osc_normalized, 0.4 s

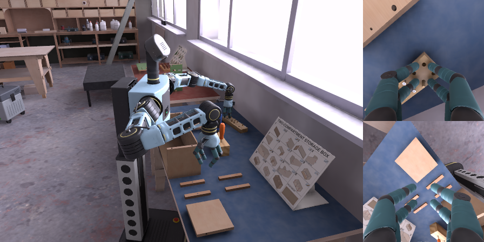R 361 -375 1119, 0 1 -100, -94 34 0, 26, tips 18 -21 130, 19 21 131, -19 21 131, -19 -21 131. L 469 587 897, 1 0 -100, 20 98 0, 15, tips 18 16 131, 19 -16 131, -19 -16 131, -19 16 131. Base. Camera 388 -1294 1735, -13 89 -43, 99 14 -1

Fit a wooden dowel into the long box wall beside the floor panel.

[0.000, 0.000, 0.000, 0.000, 0.000, 0.000, 0.53, 0.000, 0.000, 0.000, 0.000, 0.000, 0.000, 0.000, 0.000, 0.000, 0.000, 0.000, 0.000, 0.030, -0.003, 0.001, 0.000, 0.000, 0.000, 0.73, 0.000, 0.000, 0.000, 0.000, 0.000, 0.000, 0.000, 0.000, 0.000, 0.000, 0.000, 0.000, 0.000, 0.000, 0.000]
